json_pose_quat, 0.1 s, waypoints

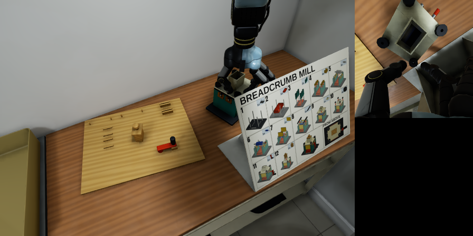R 646 -112 157, -3 -4 -100, -64 -77 5, 35, tips 0 -31 176, 30 124 157, 0 28 178, -30 123 159. Base. Camera 220 311 653, 62 -25 -74, -45 -89 -8
{"arm": {"position": [0.646, -0.112, 0.157], "rotation": [0.024, 0.940, -0.339, -0.008], "gripper": 0.035, "thumb": [0.000, -0.031, 0.176], "index": [0.030, 0.124, 0.157], "middle": [0.000, 0.028, 0.178], "ring": [-0.030, 0.123, 0.159]}, "base": [0.000, 0.000, 0.000]}

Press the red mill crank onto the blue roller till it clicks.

{"arm": {"position": [0.644, -0.094, 0.174], "rotation": [0.024, 0.954, -0.298, -0.007], "middle": [0.000, 0.029, 0.178], "ring": [-0.030, 0.125, 0.157]}}
